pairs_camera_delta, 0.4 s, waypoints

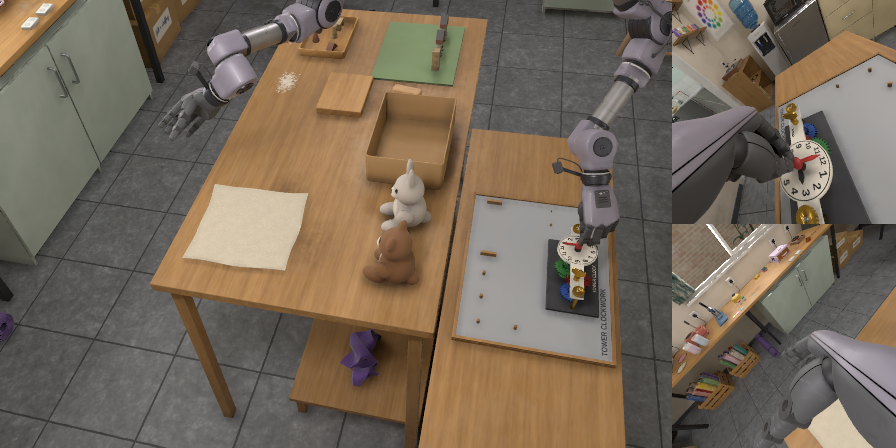R -392 -219 1516, -63 78 1, -38 -32 87, 96, tips 15 -12 123, 26 105 124, 5 106 125, -16 106 122, -40 102 103. L 587 33 1524, 6 67 74, -4 -74 67, 0, tips 15 -44 124, 21 -54 125, 5 -52 125, -11 -40 64, -27 -38 58. Base. Camera 1305, -6 -67 -74

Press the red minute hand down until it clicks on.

R: position x=+0 y=+0 z=+0 thumb thumb_x=+0 thumb_y=+0 thumb_z=+0 | L: position x=+0 y=+1 z=+2 thumb thumb_x=+1 thumb_y=-5 thumb_z=-1 index index_x=+0 index_y=+4 index_z=-1 middle middle_x=+0 middle_y=+2 middle_z=+0 ring ring_x=+0 ring_y=-1 ring_z=-3 little little_x=+0 little_y=+0 little_z=-3
